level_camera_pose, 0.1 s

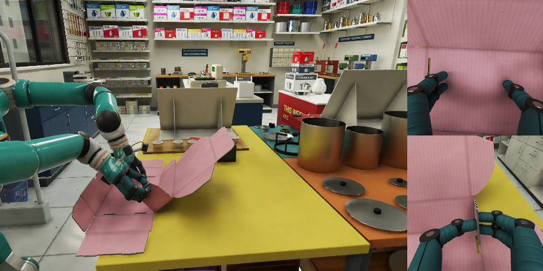R -153 369 667, 80 59 -5, -2 -6 -100, 0, tips 0 -5 127, 12 10 130, -12 11 131. L -220 413 805, 31 95 5, 7 3 -100, 100, tips 0 59 145, 12 -57 147, -12 -58 147. Base. Camera 1254, 0 29 96, 100 0 0
R462592417580559495498494400000t500500500i500500500m500500500 L445603451531595505507503400100t500500500i500500500m500500500 B500500500

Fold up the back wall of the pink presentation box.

R458596416576565493495495400000t500511492i500490494m500488493 L445607452530595508508506400085t500498501m500507501
